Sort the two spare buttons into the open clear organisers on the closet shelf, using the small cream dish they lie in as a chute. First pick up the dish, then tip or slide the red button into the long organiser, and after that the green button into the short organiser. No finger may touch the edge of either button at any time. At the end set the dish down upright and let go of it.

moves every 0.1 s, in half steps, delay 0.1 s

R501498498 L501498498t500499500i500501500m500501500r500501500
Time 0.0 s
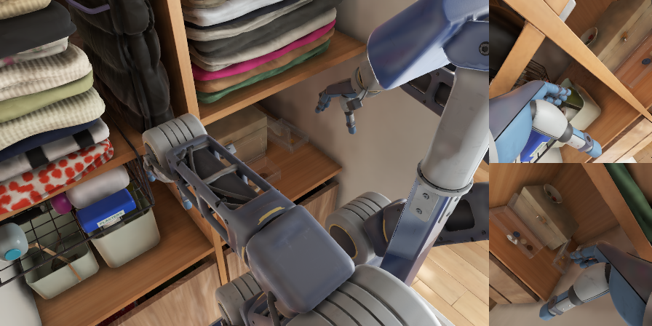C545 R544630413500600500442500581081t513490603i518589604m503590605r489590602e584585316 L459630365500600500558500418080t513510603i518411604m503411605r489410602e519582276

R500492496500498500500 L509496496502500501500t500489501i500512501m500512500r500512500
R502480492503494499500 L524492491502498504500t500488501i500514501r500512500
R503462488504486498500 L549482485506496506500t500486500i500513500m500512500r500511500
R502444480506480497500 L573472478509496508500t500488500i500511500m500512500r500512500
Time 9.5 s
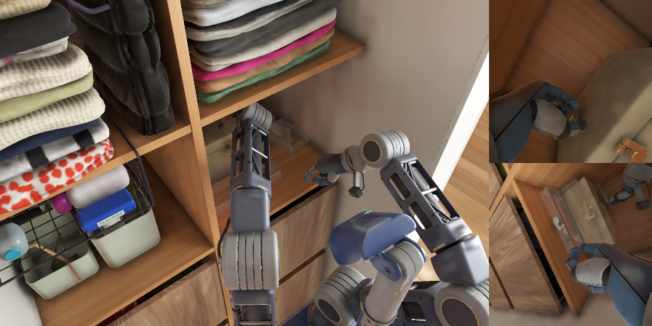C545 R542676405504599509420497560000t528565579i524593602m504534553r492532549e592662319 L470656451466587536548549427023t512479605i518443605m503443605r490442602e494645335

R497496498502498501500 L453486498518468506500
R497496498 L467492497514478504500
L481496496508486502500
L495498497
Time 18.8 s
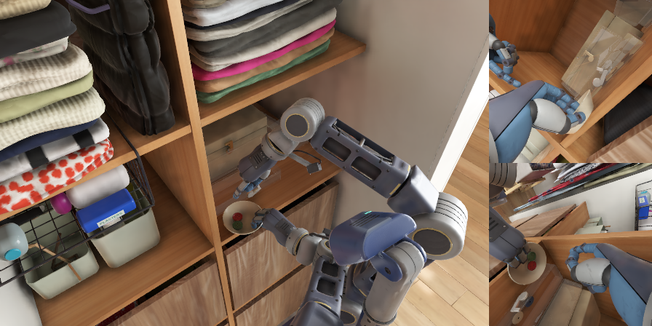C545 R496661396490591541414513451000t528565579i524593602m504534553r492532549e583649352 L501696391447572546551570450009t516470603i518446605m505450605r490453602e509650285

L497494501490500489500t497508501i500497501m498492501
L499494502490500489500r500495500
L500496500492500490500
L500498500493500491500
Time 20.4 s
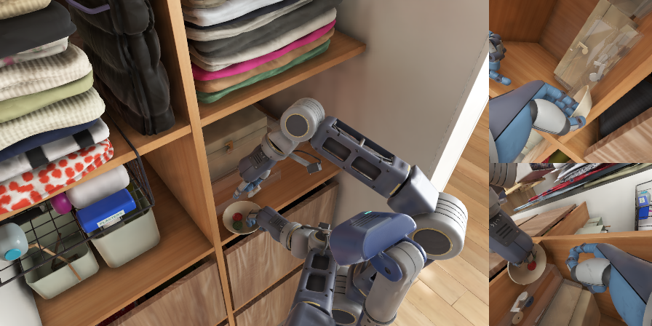C545 R496661396490591541414513451000t528565579i524593602m504534553r492532549e583649352 L499697391453579540557562446006t513471605i518453606m503452606r490450602e507651284

L502502497508500510500t500501500m500506500r500505500
L502502497508500510500t500493498i499507498m500502499r500509500
L502502497508500507500t502479491i498513494m500504497
L502502497506500506500t504468483i498520490m501506495
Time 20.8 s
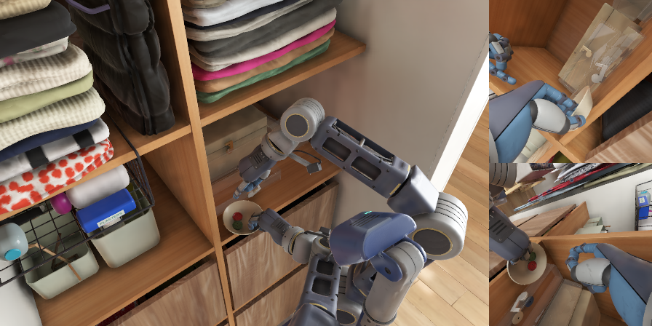C545 R496661396490591541414513451000t528565579i524593602m504534553r492532549e583649352 L499697391448573545553568450000t513469604i517455606m503457604r489458603e509651284

Lt504468482i499521489m501506496r501506497
Lt503475488i500518492m500504498
Lr502507497
L500500500502500501500t503472486i499520490m500505498
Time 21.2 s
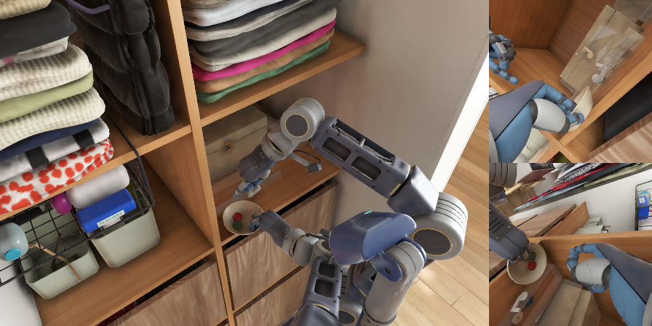C545 R496661396490591541414513451000t528565579i524593602m504534553r492532549e583649352 L499697391447572546552570451000t514468604i517456606m504458603r489458603e509651284

Lt503469483i499522488m500505497r501507497
L501500498500500500500
Lt501476488i499518492m500503499r501506497
Lt501475488
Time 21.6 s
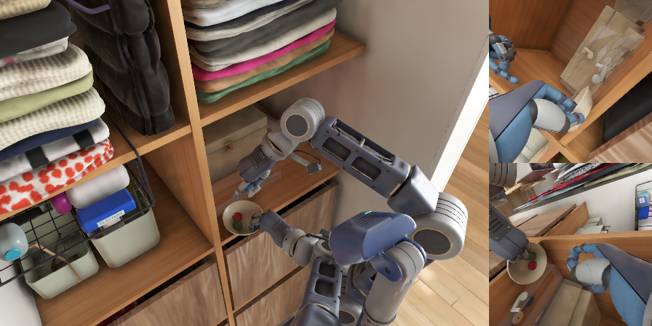C545 R496661396490591541414513451000t528565579i524593602m504534553r492532549e583649352 L499697391447571546551570451000t514468604i517456606m503459603r489459603e509651285

L501498498499500502500t502472485i499520490m501504498r502507497
L503494499497500505500t503469483i499522489m501505497
L503490499496500507500r501507496
L504486498498502508500t502472485i499520490m500504498
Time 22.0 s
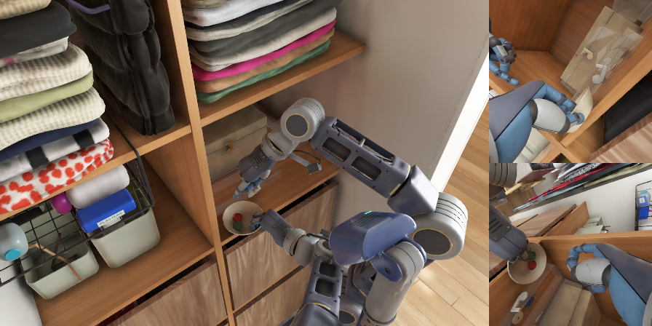C545 R496661396490591541414513451000t528565579i524593602m504534553r492532549e583649352 L499697391445570545549571449000t514468604i517456606m505459603r489459603e509651285

L504478498500502507500t500478490i499517493m499502499r501505497
L505470496503504506500t499478490i499517492r501504498
R503498499 L502458492505506508500
R505498499500498500500 L501448487507510509500t500475488i499519491
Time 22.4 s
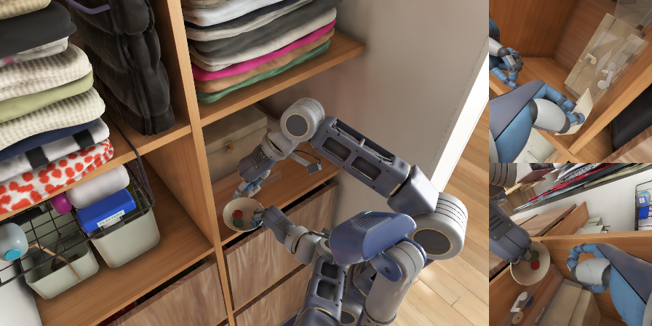C545 R496661396490591541414513451000t528565579i524593602m504534553r492532549e583649352 L500690390442567547544574449000t514468604i517456606m503459603r489460602e509652281

R505498499500496500500 L501442482505516508500t501472485i499521490m500503498r501505498
R505498499503494499500 L502442478503520506500t501469482i498523488m501504497r502506497
R507498500503492499500 L502446473500522504500t501470483
R508498502502490501500 L501454470498520503500
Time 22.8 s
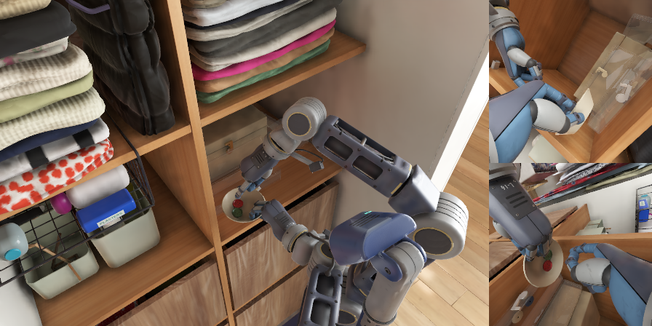C545 R498661396488590541416513447000t528565579i524593602m504534553r492532549e583649352 L500678386447563556533577445000t514467604i518455606m504459603r490459603e503659268

R505498503502492501500 L501466475497514505500e461520468
R502500501502494501500 L502478485497508505500e472510484
L502490492
hold
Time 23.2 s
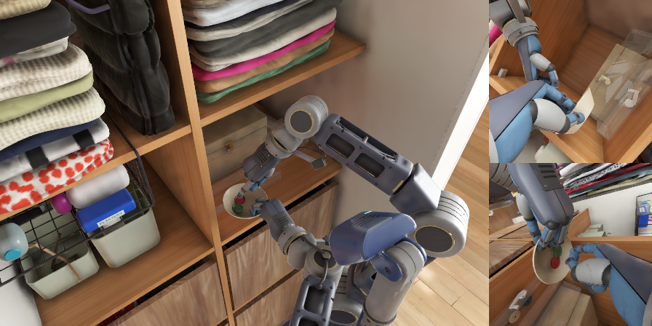C545 R498661396486590542419513443000t528565579i524593602m504534553r492532549e584649353 L500673383450563559527576441000t514467604i518456606m505459603r490459603e497662263

R503498499 L501498498
hold
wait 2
R497504498501500498500 L501498498498500499500
R495512497502498497500 L502496497497500498500
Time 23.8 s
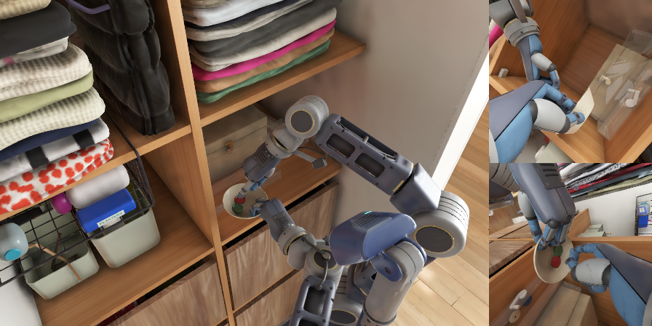C545 R498661396486590542419514444000t528565579i524593602m504534553r492532549e584649353 L500673382450564558527576441000t514467604i518456606m505459603r490459603e497662263

R493520496503498495500 L502492497495500497500
R490524497503496495500 L500492496493502496500t499470483i497522488m499504498
R490524497 L500494496495502497500
R495524497501498498500 L499496497497500501500
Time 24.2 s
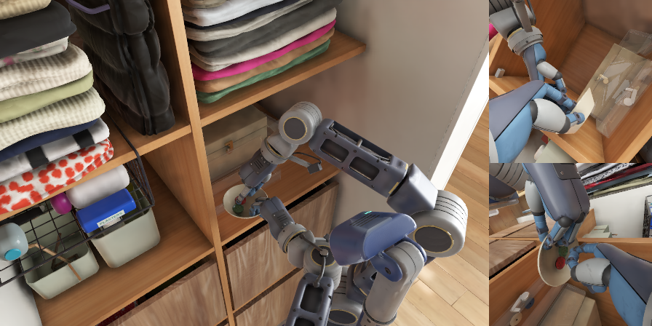C545 R496666396488589543420517442000t528565579i524593602m504534553r492532549e583649353 L500672382452567556528573437000t514467604i518455606m503459603r490459603e495662264

R497518498
R497514501497500501500 L499498502496500502500
R494512506492502505500 L494500506490500508500
R488510512489502510500 L488502512486500515500
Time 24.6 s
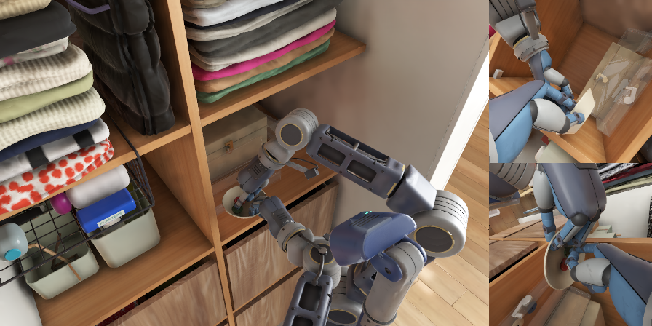C545 R495670396487590541420515442000t528565579i524593602m504534553r492532549e584649353 L499672382450568553526571434000t514467604i518455606m503459603r490459603e495661265

R484508516486502512500 L483504518482500519500
R481508521482502515500 L481504521477500523500
R480510523479502516500 L479504520473500526500
R479510520479502516500i501500500 L479504520473500526500t499471484i497522489r501507496
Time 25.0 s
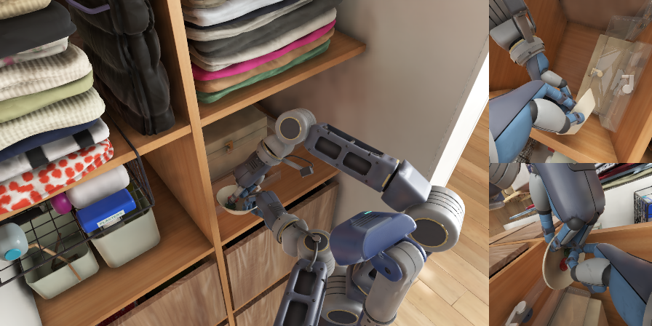C545 R490672400478593529418499442000t528565579i524593602m504534553r492532549e582648357 L495674386438567542515562423000t514467604i518455606m503458603r490459603e495657270

R479510520479504516500 L479506520475502527500
R481510521481504517500 L479506520475502527500
R482512519481502517500 L480506518475500527500
R480512518481502517500 L480506518475500527500e498482536
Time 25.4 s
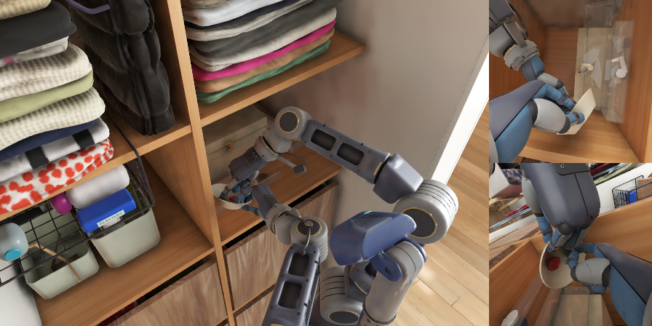C545 R485674405467593515418480446000t528565579i524592602m504534553r492532549e579647361 L489675391426561529504547412000t514467604i518455606m503458603r490459603e495653277

R480512518479502516500 L480506518473500526500
R481512517479502516500 L480506518473500526500
R482512515481502517500 L481506517475500527500
R484510516481504517500 L481506517475500527500t498471484r501508495
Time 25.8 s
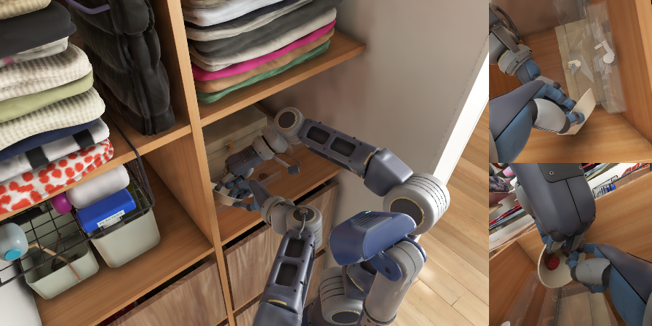C545 R481677408456590501421462452000t528565579i524592602m504534553r492532549e576646364 L484677395415550518497529404000t514467604i518455606m503458603r490459603e496650284

R484510516479504516500 L482506515475500527500
R483512513479502516500i501499501 L483506513473502526500
R484512511481502517500 L483506513473502526500
R487512511481502517500 L486506512475500527500t497471484r500507496
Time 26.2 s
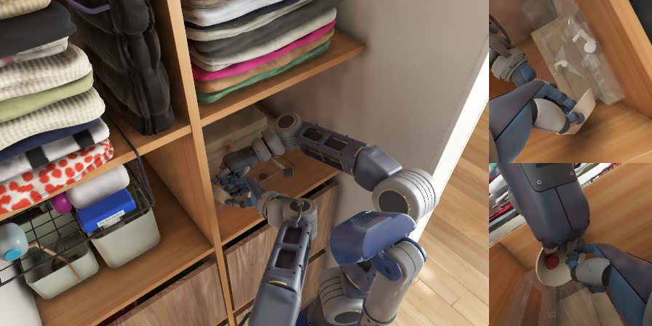C545 R477679412445583488426445461000t528565579i524592603m504534553r492532549e571646368 L480678398407535510493508401000t514467604i518455606m503458603r491459602e497647291

R491510511481502517500i501501500 L491504511475500527500
R497508510481502517500 L497502510473500526500
R505506508479504516500e491500511 L504500509473502526500
R509504508480504514500i501501499e496502511 L508500510475502527500r502509495
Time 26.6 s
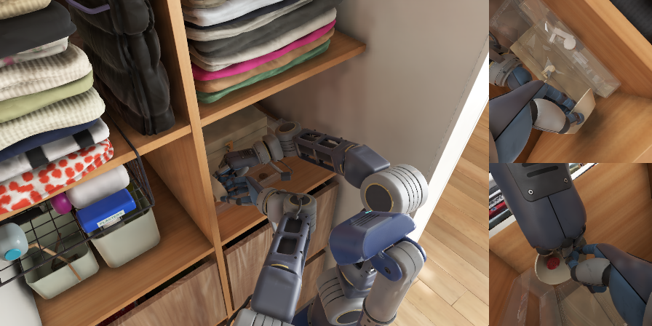C545 R476681414435572477433431472000t528565579i524592603m504534553r492532549e567645370 L478678400402517504493486401000t513467604i518455606m503458603r489459602e498646298

R512504507482502515500e493502512 L513498510476500525500
R510504506482502515500i501502499 L513498510476500525500
R509504505484502511500 L510498506479502520500
R507504504488500509500i501501499 L509500505485502514500r504510495
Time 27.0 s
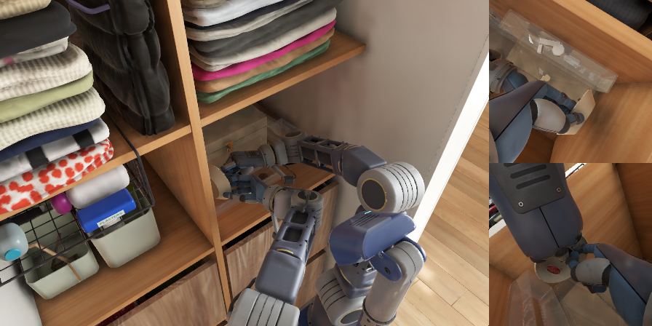C545 R478682416427561470441421484000t528565579i525592602m504534553r492532549e566645373 L480678402400500503497468405000t513467604i518455606m503459603r487459602e499644304

Ri501502498 L506500501492500509500
R501498498499500502500 L504500500
Ri500501499
Ri500499500
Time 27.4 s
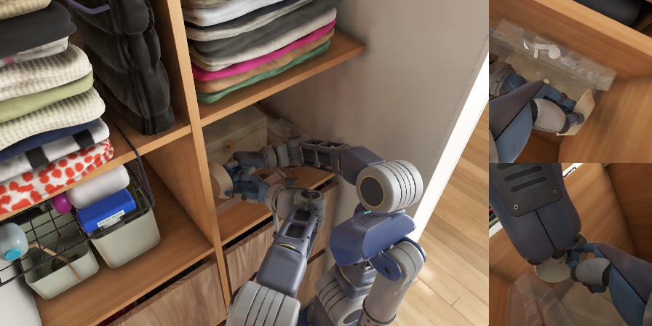C545 R478682416425558468443419486000t528565579i525592601m504534553r492532549e566646374 L481678403400497503499465406000t514467604i518455606m503459603r487460602e499644306

hold
Lt496471484i497523488
hold
hold
R499498495504500498500i500501500 L500496496505502496500
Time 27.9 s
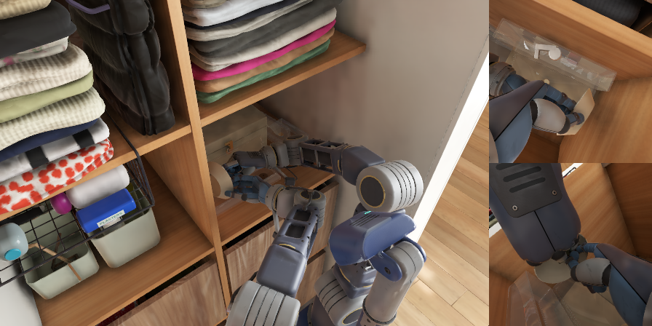C545 R478682416425558468443419486000t528565579i524591602m504534553r492532549e566646374 L481678403400497503499465406000t513468604i518455606m503459603r487460602e499644306

R497496494509498493500 L497496494510502492500
R492494490513498489500 L494496490515500486500
R489494487517498487500 L493496489521500480500
R489494487521498484500i501501500 L491496488524502475500m501503498r504510494
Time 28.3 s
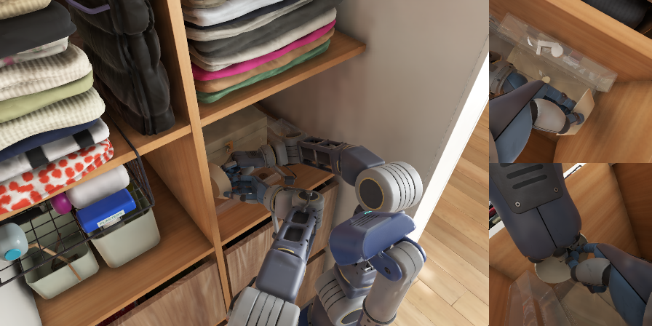C545 R477681415429565471438424480000t528565579i524591602m504534553r492532549e565645371 L480678401400505503496473404000t513468604i518455606m503459603r487460602e499645301

R489492487521498484500 L492496486527502474500
R492492486521498484500 L496496486527500474500
R499490486522496483500i501502500 L503496488527500474500t495472484r498506495e489508471
R506490485522496483500i501503500 L508494486527500474500
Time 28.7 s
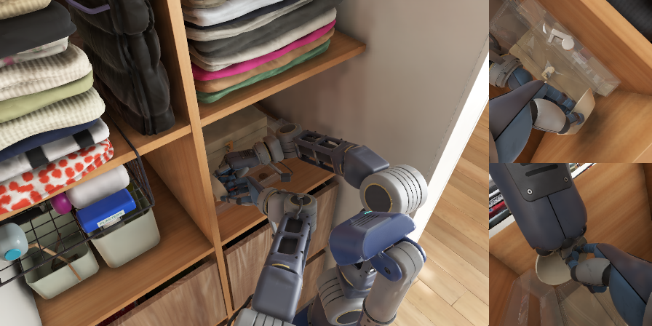C545 R475681413438576481431436468000t528565579i524590602m504534553r492532549e568645369 L478678399403524506493494400000t514468604i518455606m504458603r493460602e497647294

R512488484522498483500i501504499 L515490486527500474500
R516486484522498483500 L518488485529500475500
R517486482522498483500i501504499 L522488483529502475500
R518484481522496483500 L525490482527502474500
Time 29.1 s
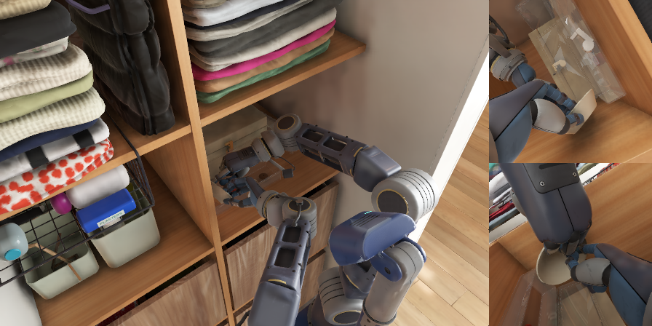C545 R478678410449586494424451457000t528565579i524593602m504534553r492532549e574646366 L481677396410541512494517402000t512468604i518456606m504458604r490458602e496649287

R522482483522496483500 L525490482527500474500
R525478485522498483500i501500499 L523488481527500474500
R530472488521498484500i501499500 L521488480526500476500t497472485
R536460494520500489500i501500499 L516492484521500475500
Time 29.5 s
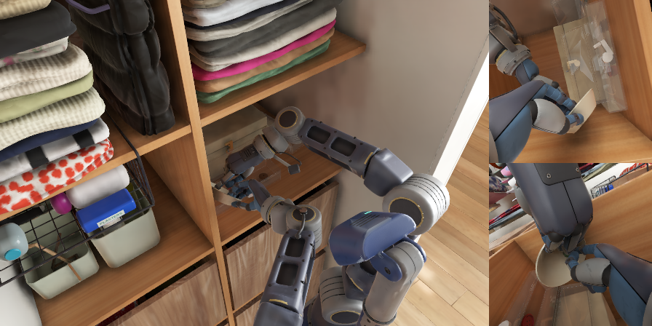C545 R483674408460591507420469449000t528565579i524594602m504534553r492532549e578647362 L486676393419555522499537407000t512468604i518456606m504458604r490457602e496652280

R543450502519504495500i500499500 L507494492515498479500
R552440507516512505500i499498500 L494496506504494481500
R558432511513520513500 L484498516492492482500
R563424507512524519500 L481498524485492482500
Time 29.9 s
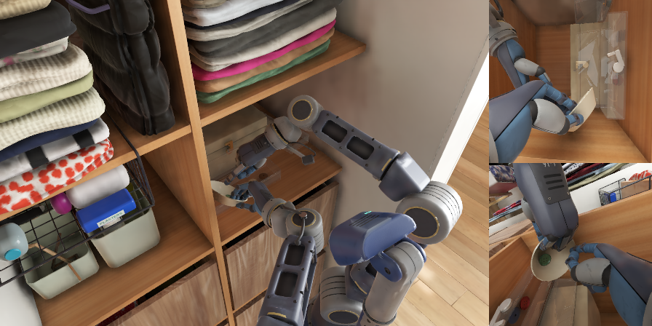C545 R494663409462590522416476451000t528565579i524592602m504534553r492532549e586650357 L487675393428565524509543410000t512468604i518456606m504458604r490457602e495652281

R563416500512524523500 L485498529483492481500
R562412490511524525500 L494496529484492479500
R559408483512522523500 L500494528484492476500
R556408475510522522500 L504490528485490475500t499472485i497521489r501509495
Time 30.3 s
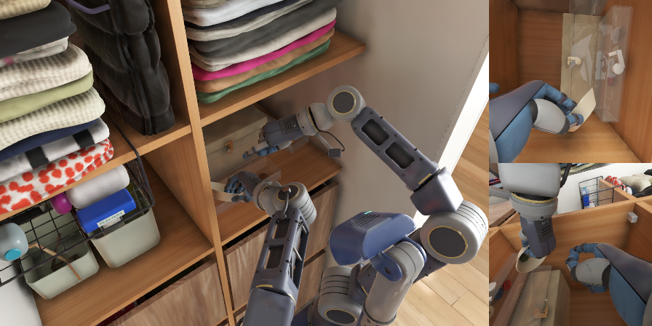C545 R507644409453580537413465464000t528565579i524592602m504534553r492532549e595655348 L485675399439578511520529406000t512468604i518456606m504458604r490457602e495647291

R552408470510522522500 L509490531487490474500
R550410467511520520500 L518488532488490472500
R546410465509520519500 L523488532491488469500
R545412464508518518500 L527488532494488466500
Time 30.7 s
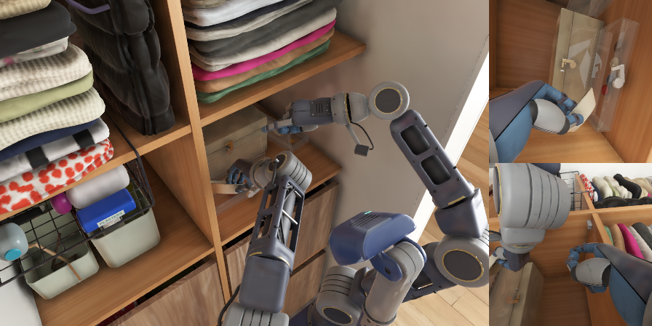C545 R518624403448568551415454475000t528565579i524592602m504534553r492532549e597658339 L488674405456590499532514406000t512468604i518456606m504458604r489457602e496644304

R539418465509518517500 L532486533497488466500
R535428467507516516500 L538486534500488465500
R532436470506514513500 L542486534504488465500
R525450478506510510500 L549486536508488467500
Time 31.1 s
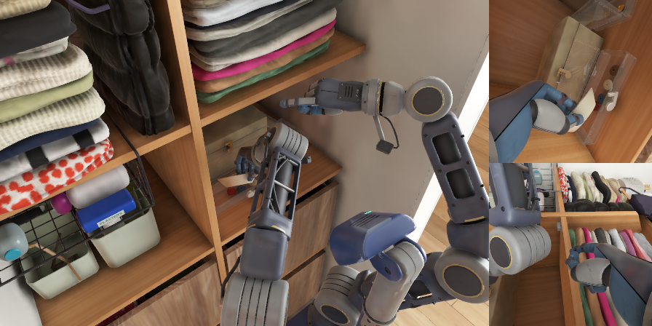C545 R526607396447559561418445483000t528565579i524592602m504534553r492532549e594658333 L496671413482598494543502410000t512468604i518456606m504458603r489457602e497643315

R515466486505506508500 L553488536510486467500
R507484492 L559488537512486468500
R503494495 L564488538516488470500
L569488541519488472500
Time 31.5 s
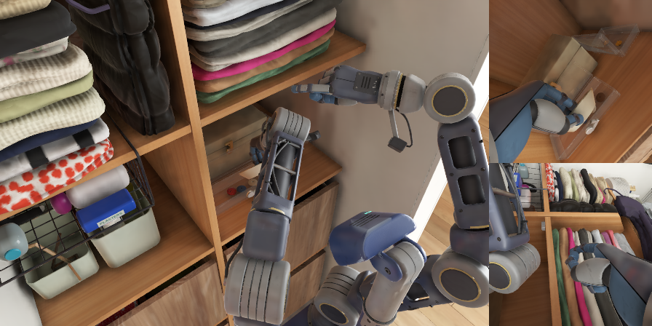C545 R529601394448555565420442485000t528565579i524592602m504534553r492532549e593657333 L509669421507600501552498414000t512468604i518456606m504458603r489457602e498643322

L573488541521488473500
L573488541519488476500t500472486r503510495
L575492542518488478500
L577492543518490481500r502509495
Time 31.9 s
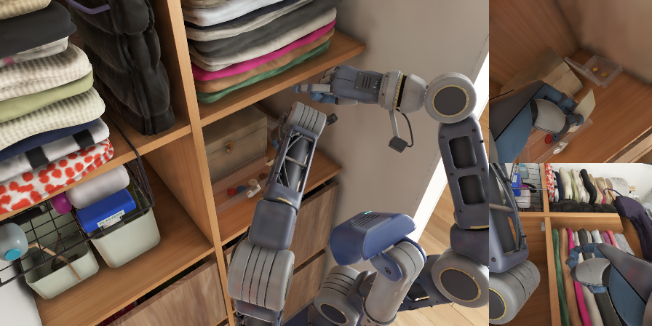C545 R529601394448555565420442485000t528565579i524592602m504534553r492532549e593657333 L526667431525595516559498419000t512468604i518456606m504458603r490457602e500644329

L573490541518492485500r500507495
L566492537514492488500
L555492533511494490500
L538494522508496495500
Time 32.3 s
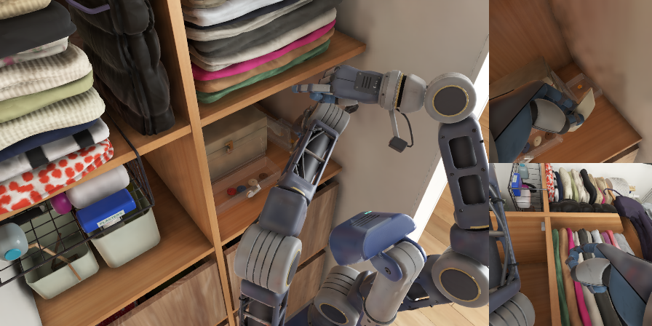C545 R529601394447555565420442485000t528565579i524592602m504534553r492532549e593657333 L541665441534590529564500423000t512468604i518456606m504458603r490457601e504645337

L520496509504498498500t500471485r500506496
L508498502
L503498499501500498500
hold
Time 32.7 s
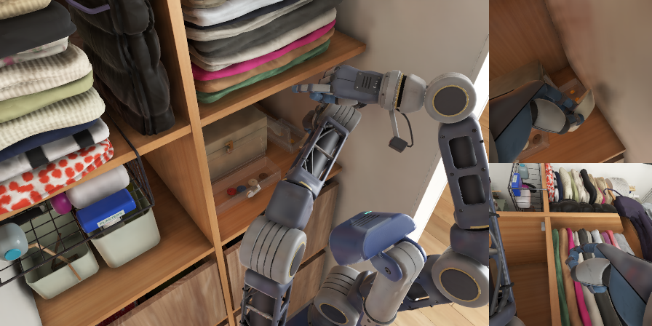C545 R529601394447555565420442485000t528565579i524592602m504534553r492532549e593657333 L545665443535588531565501424000t512468604i518456606m504458603r489457601e505646339

hold
L494498503500498496500
L488498512501494491500
L481498524500492481500
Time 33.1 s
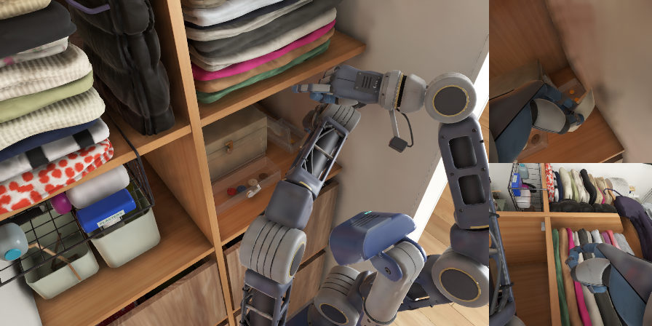C545 R529601394447555565420442485000t528565579i524592602m504534553r492532549e593657333 L545665444537587532566499425000t512468604i518456606m504458603r489457601e505646340

L476498532499490474500
L469498540497488470500
L467500543493490468500
L467500548493496465500t501471485i497522488m500504498r502505497
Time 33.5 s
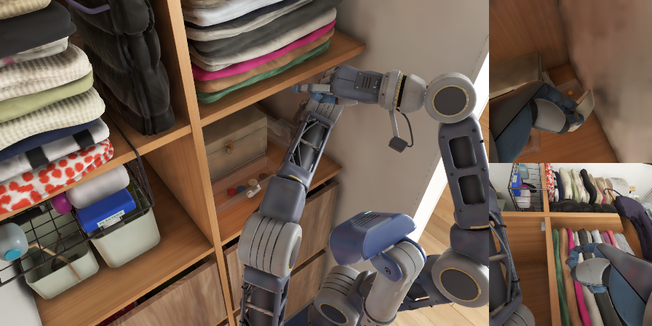C545 R529601394447555565420442485000t528565579i524592602m504534553r492532549e593657333 L539665452551579533570484430000t512468604i518456606m504458603r489457600e503647345

L468500546493498465500
L471500537491500469500
L478500526491500469500r500504498e488512532
L482498515491500469500e487508522
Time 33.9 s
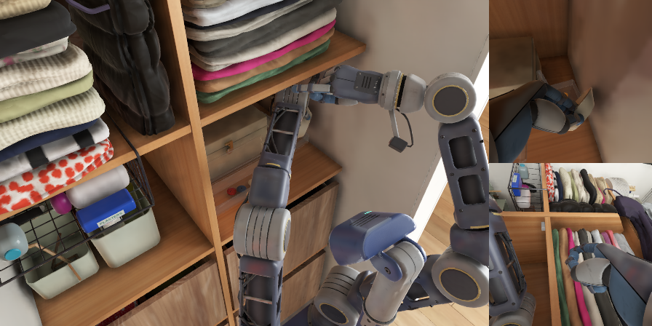C545 R529601394447555565420442485000t528565579i524592602m504534553r492532549e593658333 L533665461569566529564462433000t512468604i518456606m504458603r491457600e500650354

L484496507491500469500
L484498504489500471500
L484498504491502472500
L479500504493502473500
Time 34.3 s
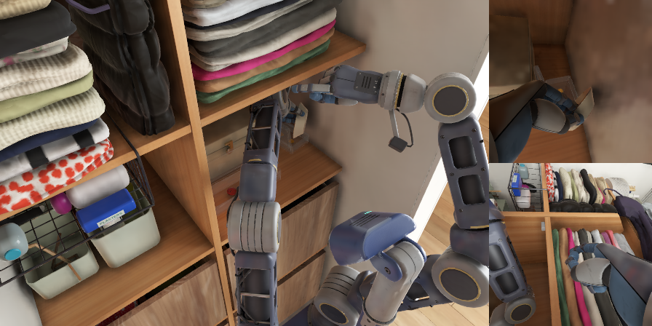C545 R529601394447555565420442485000t528565579i524592602m504534553r492532549e593657333 L530664463583551524553443437000t512468604i518456606m504458603r490456601e495651357

L479502504494500475500
L485500503494500483500
L493500500495500488500
L497498498
